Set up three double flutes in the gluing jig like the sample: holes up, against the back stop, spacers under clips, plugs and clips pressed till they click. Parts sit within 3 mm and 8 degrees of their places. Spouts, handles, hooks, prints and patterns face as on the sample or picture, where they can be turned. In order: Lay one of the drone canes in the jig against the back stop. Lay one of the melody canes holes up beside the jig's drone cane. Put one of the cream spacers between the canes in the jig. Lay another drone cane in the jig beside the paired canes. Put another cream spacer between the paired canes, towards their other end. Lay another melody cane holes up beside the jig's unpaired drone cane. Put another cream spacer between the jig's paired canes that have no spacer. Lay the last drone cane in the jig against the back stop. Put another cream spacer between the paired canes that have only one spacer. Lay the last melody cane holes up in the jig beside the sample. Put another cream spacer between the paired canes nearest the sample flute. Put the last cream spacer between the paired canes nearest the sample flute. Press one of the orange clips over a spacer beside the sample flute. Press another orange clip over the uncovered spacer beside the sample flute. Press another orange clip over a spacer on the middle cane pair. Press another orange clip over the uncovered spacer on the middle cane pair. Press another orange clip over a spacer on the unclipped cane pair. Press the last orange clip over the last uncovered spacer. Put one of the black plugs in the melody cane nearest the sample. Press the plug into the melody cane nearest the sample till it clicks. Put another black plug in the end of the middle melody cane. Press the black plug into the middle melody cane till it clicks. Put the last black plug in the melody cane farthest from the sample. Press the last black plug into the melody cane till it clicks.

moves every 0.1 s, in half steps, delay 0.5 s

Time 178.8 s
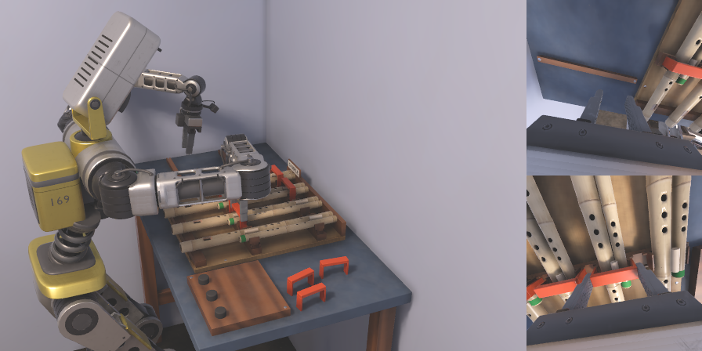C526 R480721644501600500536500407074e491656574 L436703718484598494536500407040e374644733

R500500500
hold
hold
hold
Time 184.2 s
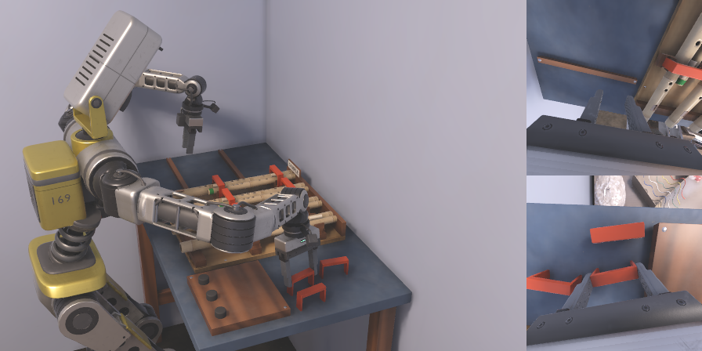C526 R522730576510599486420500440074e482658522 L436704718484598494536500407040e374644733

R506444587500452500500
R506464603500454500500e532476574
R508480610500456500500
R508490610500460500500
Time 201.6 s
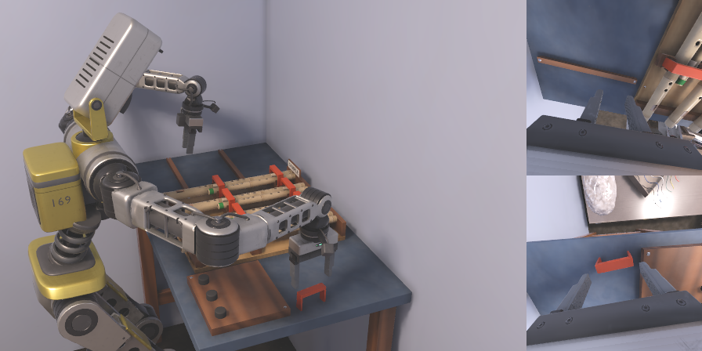C526 R527720561500600500413500450087e474658512 L436704718484598494536500407040e374645733

R500518500
R500530500
R500534500
R500530500
R500520500
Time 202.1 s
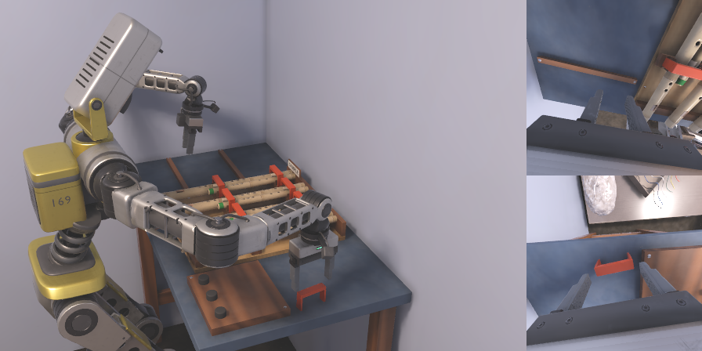C526 R527721560500600500413500450087e474659512 L436704718484598494536500407040e374645733

R500512500
hold
hold
R500500500500500498475
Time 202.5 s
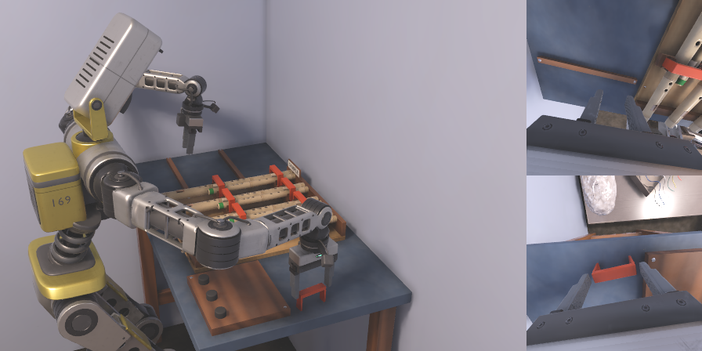C526 R527727560500600500413500450087e474660512 L436704718484598494536500407040e374645733

hold
R500500500
hold
hold
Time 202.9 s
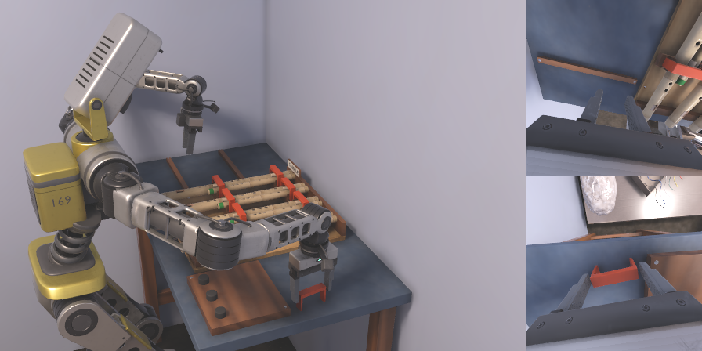C526 R527730560500600500413500450087e475661513 L436704718484598494536500407040e374645733

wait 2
R500490500500498500500e502492500
R500476500500494500500e502486498
R495454506500482500500
R490432513500468502500
R480424532500454502500
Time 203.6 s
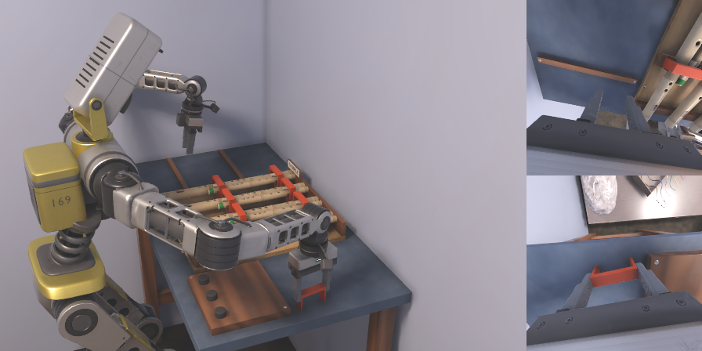C526 R527730560500600500413500450074e474661512 L436704718484598494536500407040e374645733

R465430556500442500500
R453448575500440500500
R446468586500444500500
R443484592500448500500
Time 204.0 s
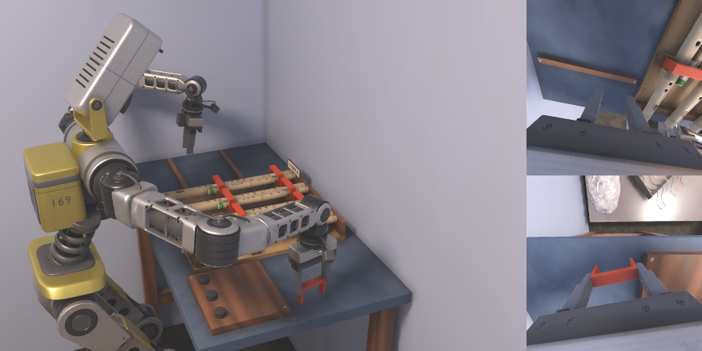C526 R527724561500600500417501445074e474659512 L436704718483598494536500407040e374645733

R441494592500452500500e531490548
R441498592500454502500e532488554
R441500592500454502500e532490558
R441502592502454500500e531492566
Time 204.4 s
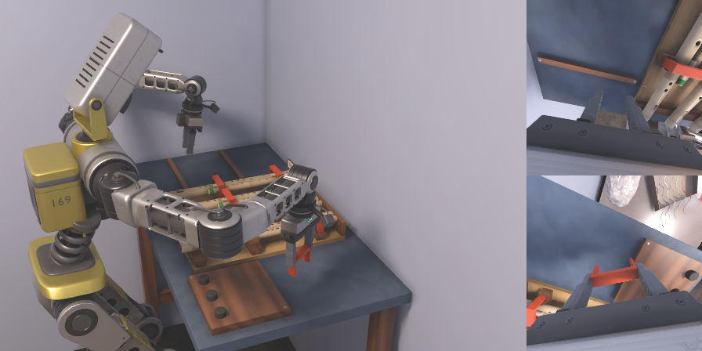C526 R519709574500600500448500414074e476656514 L436704718484598494536500407040e374645733

R441504592502454500500
R444506588500454500500
R448510585500454500500
R460514566502460502500
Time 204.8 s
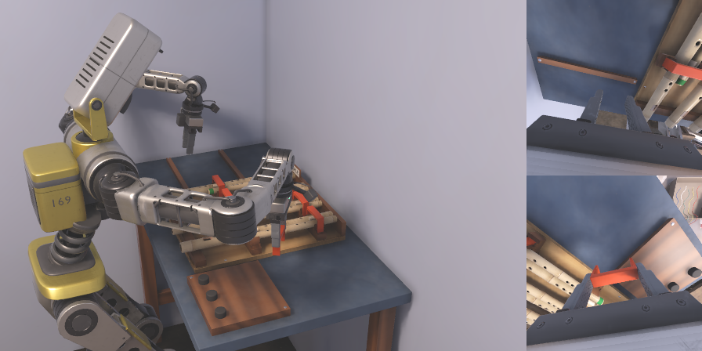C526 R506708594500600499483499402074e482653524 L436704718483598494536500407040e374645733

R475520543502470502500
R488518521502482500500
hold
hold
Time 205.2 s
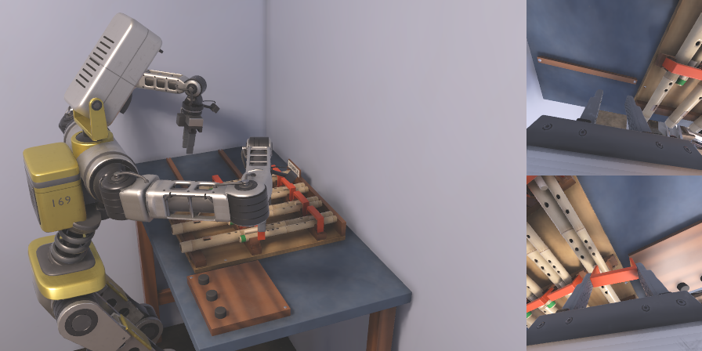C526 R494709613500600499517499402074e489652539 L436704718483598494536500407040e374645733

R500500500
hold
R500508500
R500522500498502500500
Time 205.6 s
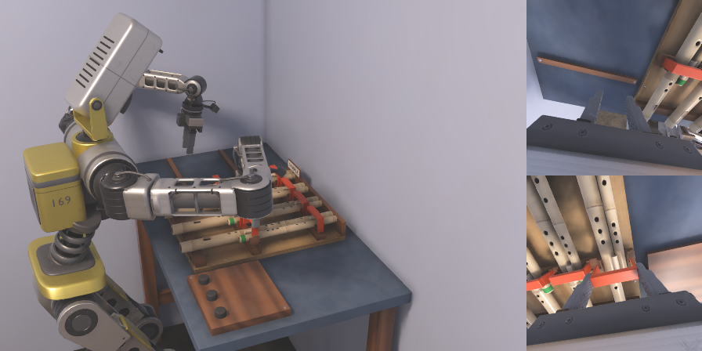C526 R489712622499600500536500407074e491654549 L436704718484598494536500407040e374645733

R500532500
R500532500
R500524500
R504510500
R504506502
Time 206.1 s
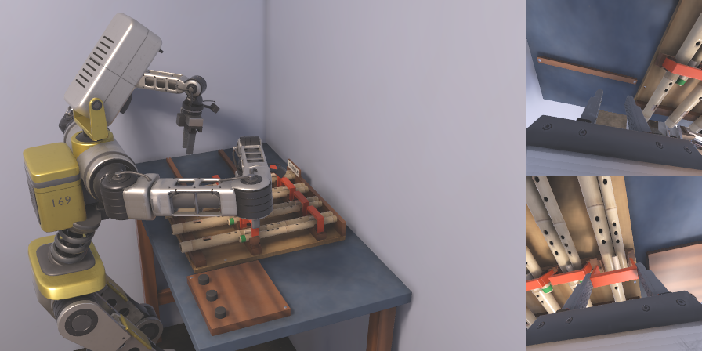C526 R489713622499600500536501407074e491654549 L436704718484598494536500407040e374645733

R502510500
R500518500
R500528500
R500534500
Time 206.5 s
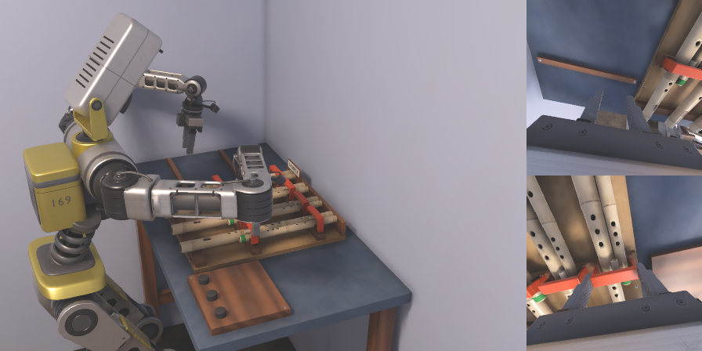C526 R489719621499600499535500406074e492657550 L436704718484598494536500407040e374645733

R500538500500500500500
hold
hold
R500528502
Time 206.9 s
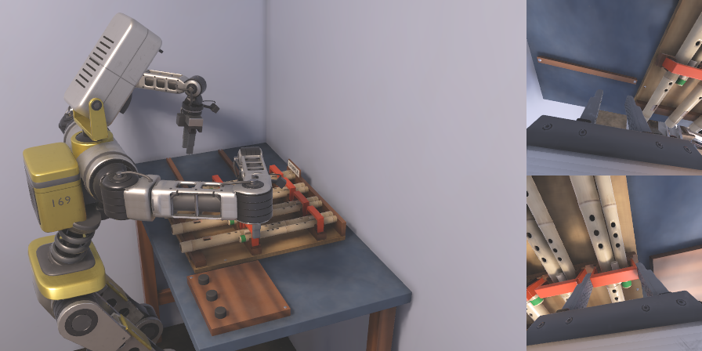C526 R489721622500600499535500406074e492658550 L436703718484598494536500407040e374645733

R500512502
R500506502
hold
hold
hold
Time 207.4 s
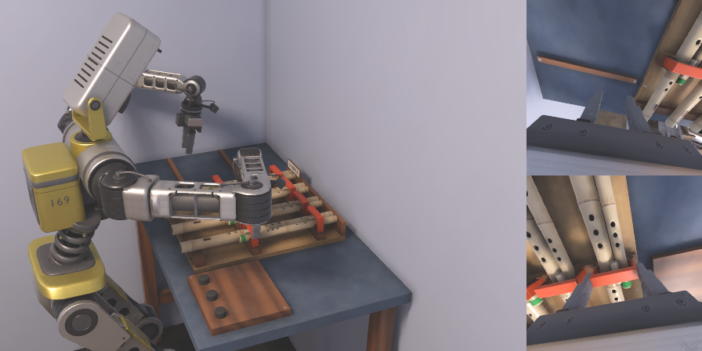C526 R489721621500600500535500406074e492658550 L436704718484599494536500407040e374645733

R500500500500500500500
hold
hold
hold
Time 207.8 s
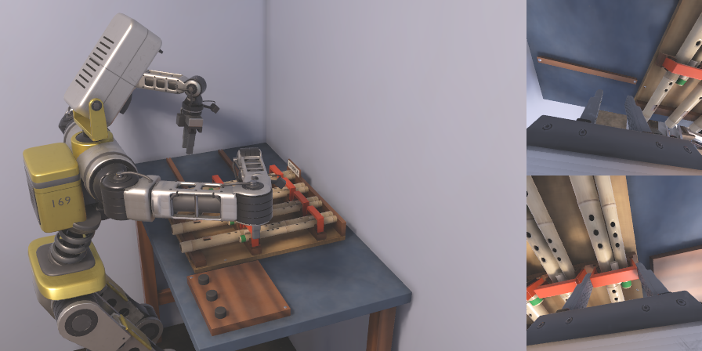C526 R489721621500600500535500406074e492658550 L436704718484598494536500407040e374645733

hold
R500500500500500500510
hold
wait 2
R500494500
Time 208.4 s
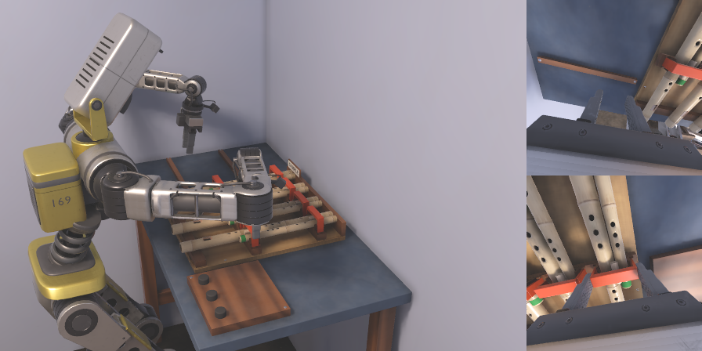C526 R489721621500600500535500406074e492658550 L436704718484598494536500407040e374645733

R500482502
R502470502494486497500
R504464500483458494500
R508464503475434489500
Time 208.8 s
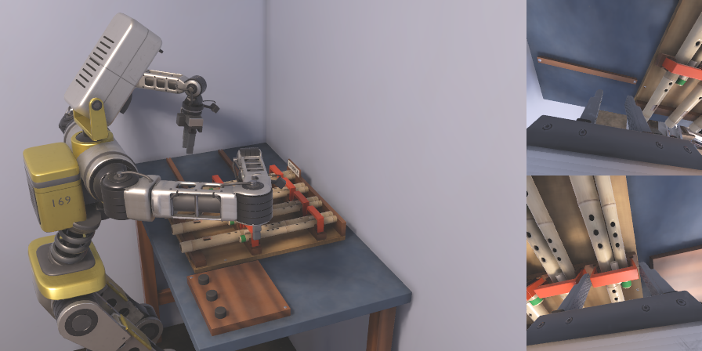C526 R489721621500600500535500406084e492658550 L436704718484598494536500407040e374645733

R511470509471422487500
R514478518469420486500
R517484524467420486500
R521488527469418486500
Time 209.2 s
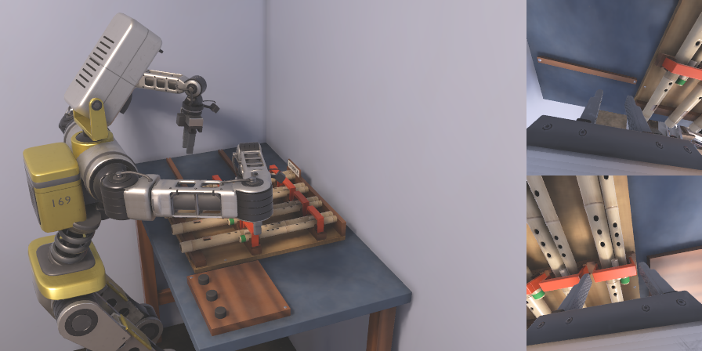C526 R489717622501600499539498408084e492657551 L436704718484598494536500407040e374645733

R523490531469418486500
R522492535469418486500
R522494539469418486500e487476545
R524494541469418486500
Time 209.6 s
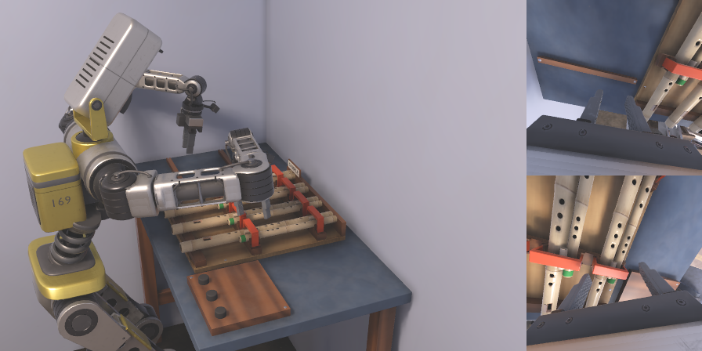C526 R491711623515597482579477443084e492651562 L436704718483598494536500407040e374645733

R523496543469418486500
R523498545469418488500
R521498547469418486500
R519498546469418486500
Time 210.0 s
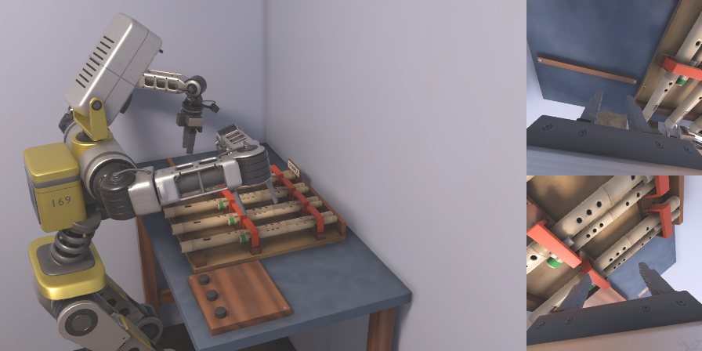C526 R497708631541588477591461513084e490647574 L436704718483598494536500407040e374645733

R517498546469418486500
R517500546469420486500
R515502546469420486500
R513506542469420488500
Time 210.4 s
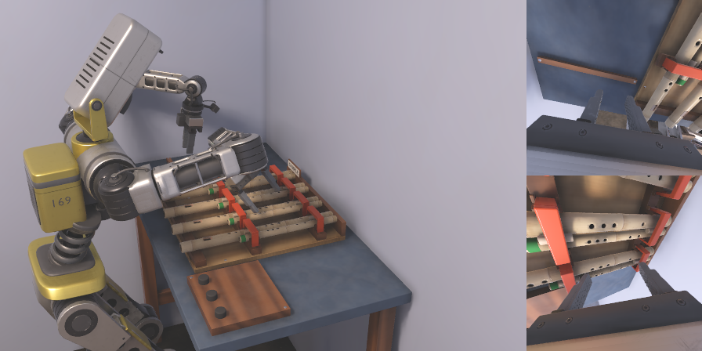C526 R502708640560579488561464570084e488643580 L436704718484598494536500407040e374645733

R510510533471424489500
R505512523477440489500
R501506512489470495500
hold
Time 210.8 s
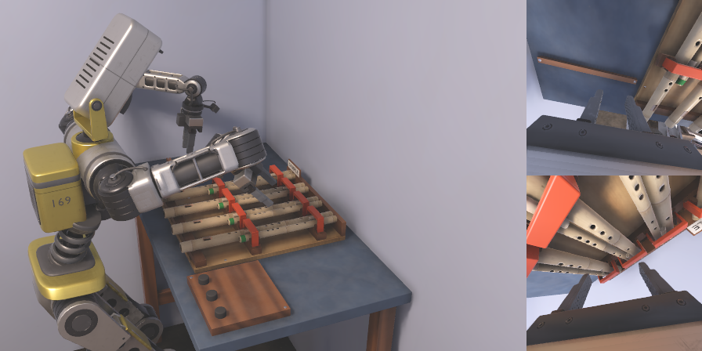C526 R505708651569572511505480598084e487640581 L436704718484598494536500407040e374645733

hold
hold
B498500497
B491500488
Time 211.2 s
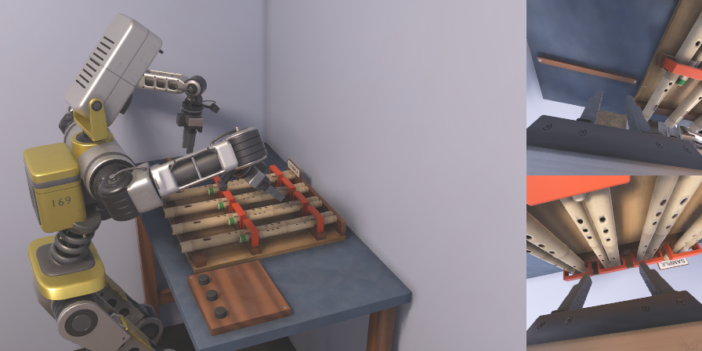C526 R507709657564571529460499592084e487638578 L436704718484598494536500407040e374645733

B479501474
R498498496 B468501459
L498498496 B458502446
B451503437
R500498498 L500500498 B446503430
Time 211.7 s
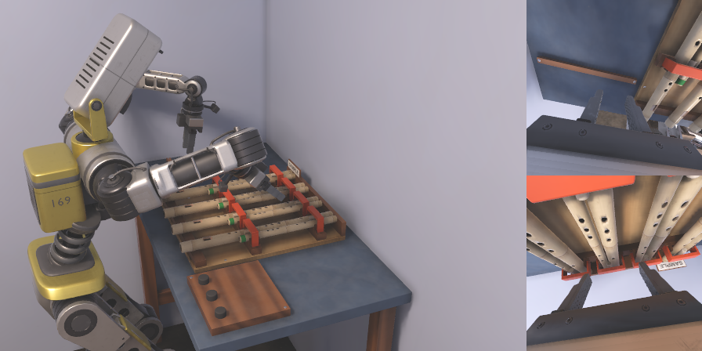C526 R507709656564571530458500591084e487638577 L436704718483598494535500406040e374645733

L500500500 B444503427
L502500500500502500500 B444504427
B446504430
L500500502 B451503437
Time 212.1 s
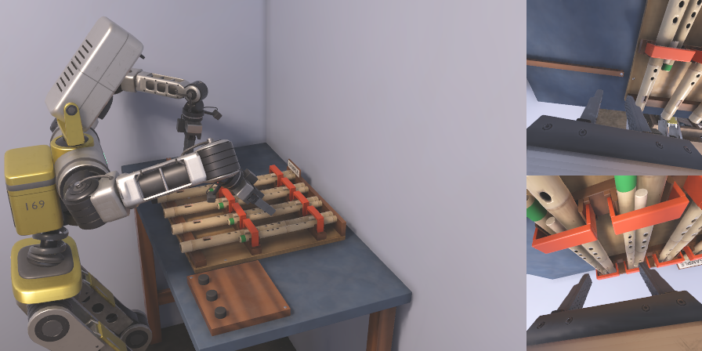C526 R501709637567571523468500595084e472638561 L437704706483598496525500403040e377645728

B459502447
R502502502 B469502459
L502502502 B479501472
L500502502 B490500487
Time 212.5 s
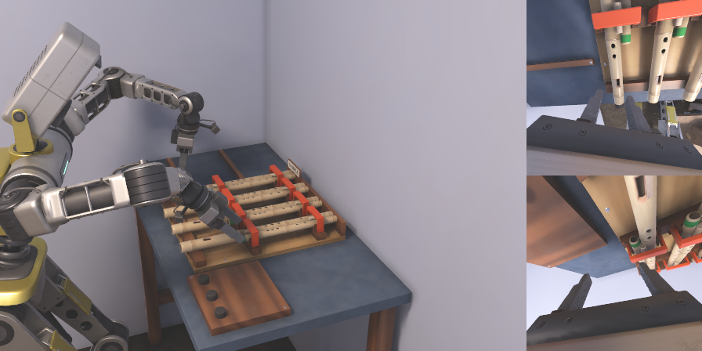C526 R480709598570571506491500600084e438638534 L435704680482598500500500400040e382645718

R502502502e500494504 L500500502
Re500494504 L502500502500498500500
hold
hold
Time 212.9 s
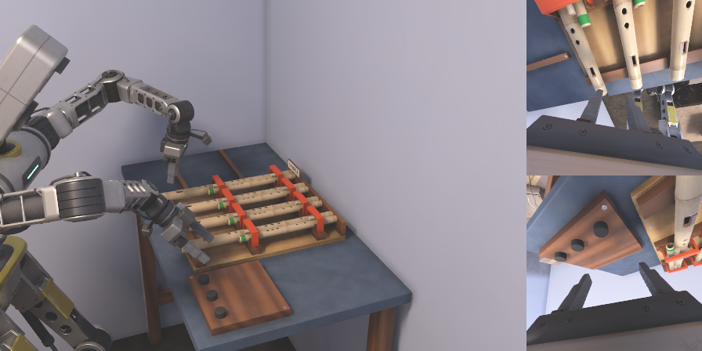C526 R462709578571571496506500600084e408638519 L430703666483598503485500401040e383645709

hold
hold
R500500500500500500460
R500500500500500500460
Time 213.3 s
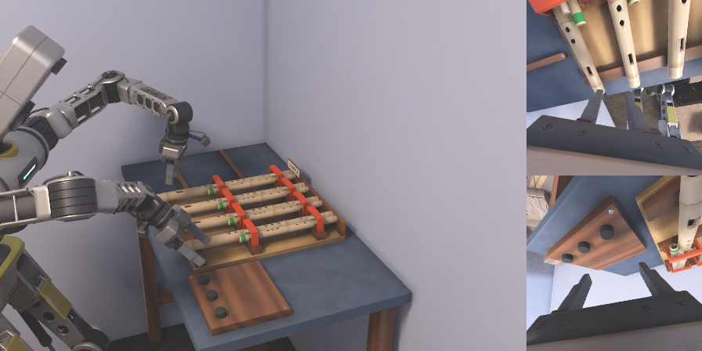C526 R461709577570571495507500600084e404637518 L430704665483598503485500401040e383645709

R500500500500500500460
R500500500500500500487
R500506500
R498520500
R496538502
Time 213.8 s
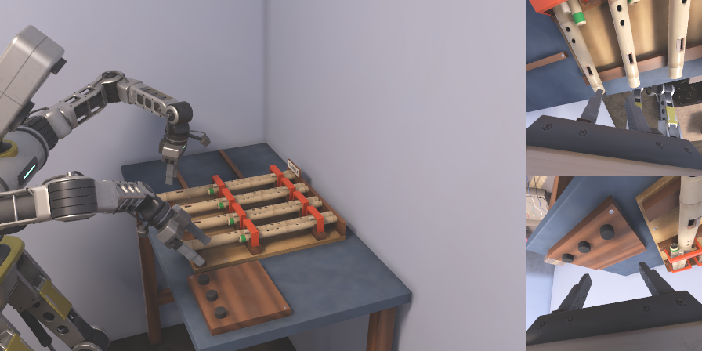C526 R461709577570571495507500600070e404637518 L429703665483598503485500401040e383645709

R496554502
R496562502
R498562500
R500554500
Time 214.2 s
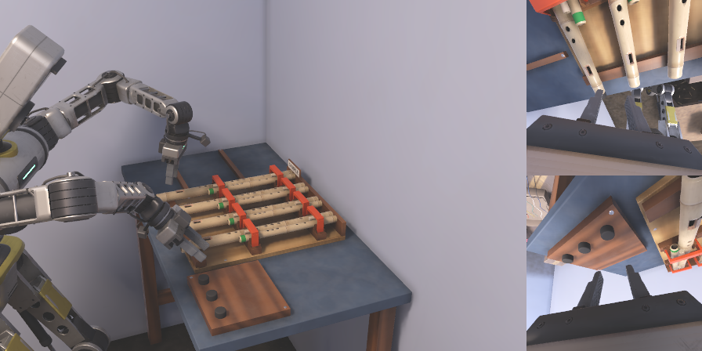C526 R461710577570571495507500600041e404637518 L429703665483598503485500401040e383645709

R500540500
R500524500
R500510500
hold
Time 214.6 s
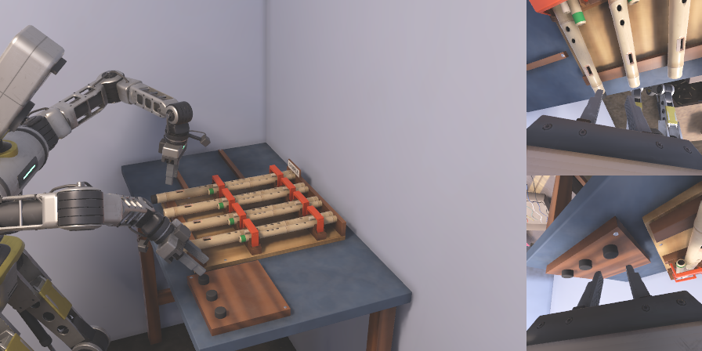C526 R460722577570571495507500600041e407644520 L429703665483598503485500401040e383645709

hold
R498500500500500500472
hold
R500500500
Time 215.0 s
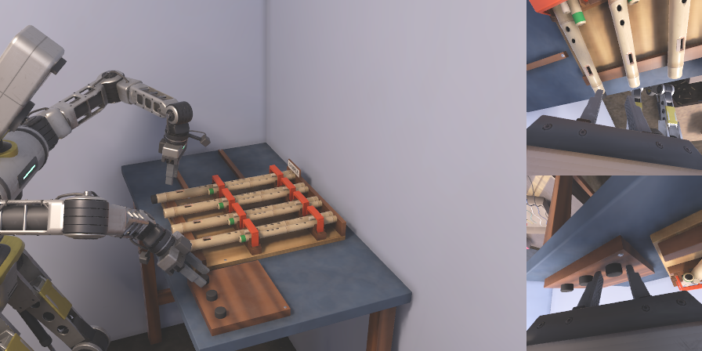C526 R460729577571571495507500600041e408650521 L429703665483598503485500401040e383645709

hold
hold
hold
R500496500
R500486500
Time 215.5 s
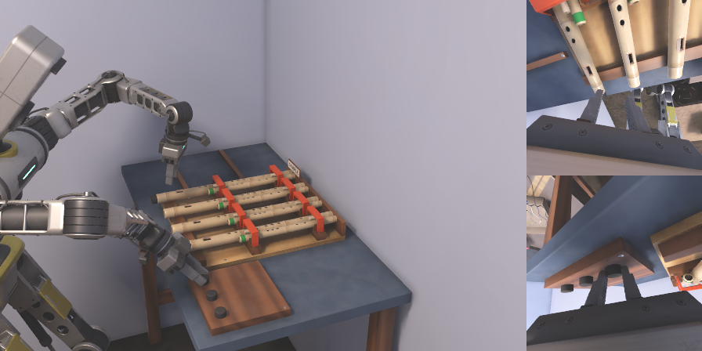C526 R460729577571571495507500600026e408650521 L429703665483598503485500401040e383645709

R500476500
R500464500
R498454504508508501500
R490442513526526505500
R477442530543544507500
R456452553557556509500e503500512
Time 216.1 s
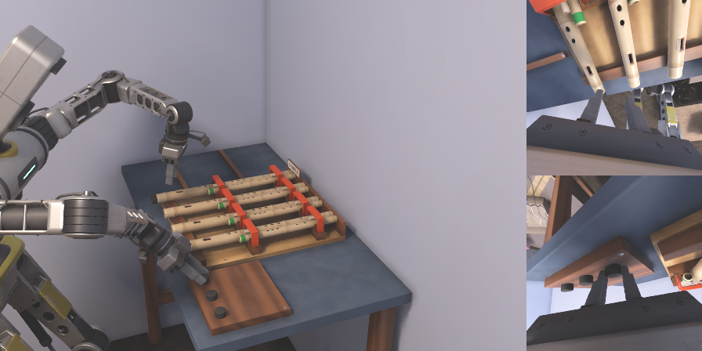C526 R460729577570571495507500600026e408649521 L429704665483598503485500401040e383645709

R439468574561562509500e509510529
R432482585561560509500
R432492587557556509500
R432498587555554508500
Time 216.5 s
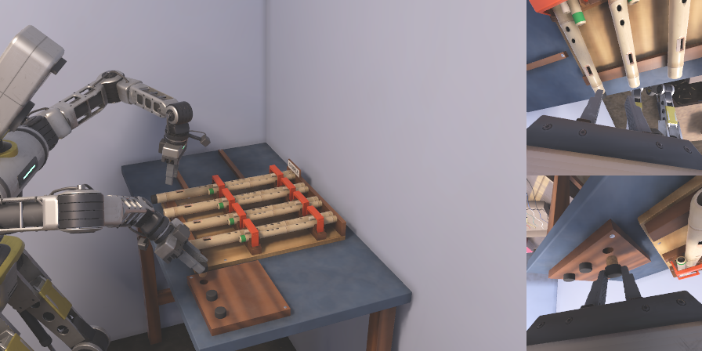C526 R459719578569572495516492598026e407645519 L429703665483598503485500401040e383645709

R431500589555554508500
R431502589555554508500
R432502587553554508500
R432500587553554508500
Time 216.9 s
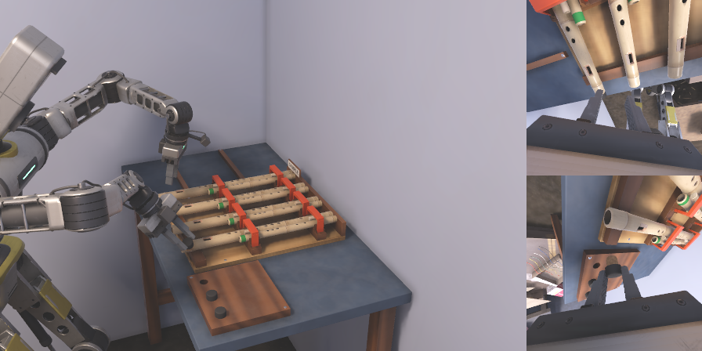C526 R447711592563578499555456571026e408647524 L429704665483598503485500401040e383645709

R433502589555554508500
R433504589558556507500
R436510587560558507500
R442522586563562509500
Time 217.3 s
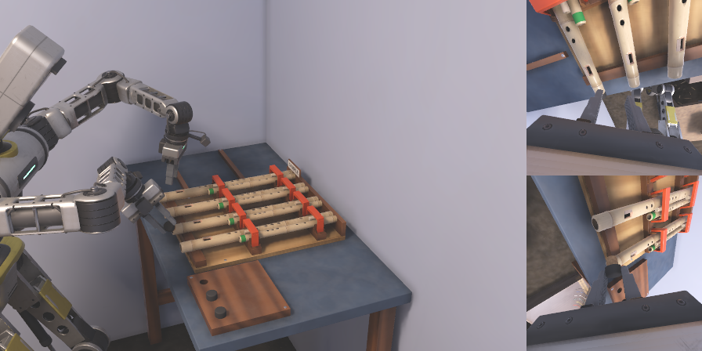C526 R433711611559580507578441521026e410655537 L429703665483598503485500401040e383645709

R457540574565564509500e469550561
R488562549561560509500e476548532
R515566528551550508500
R528548515540536507500
